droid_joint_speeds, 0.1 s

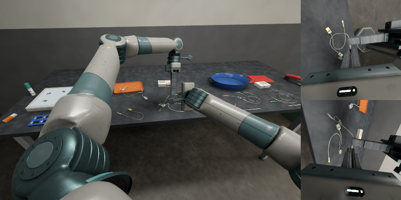R joints 80 -15 -88 78 -147 52 -32, 632 412 964, 54 65 -53, 33 41 85, 7. L joints 108 53 -116 68 126 -96 151, 607 446 968, -28 -33 -90, -58 -69 43, 5. Torso joints 650. Camera 112 70 1389, 52 60 -61, 76 -65 0

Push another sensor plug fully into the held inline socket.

[0.00, 0.00, 0.00, 0.00, 0.00, 0.00, 0.00, 1.00, 0.00, 0.00, 0.00, 0.00, 0.00, 0.00, 0.00, 1.00, 0.000]
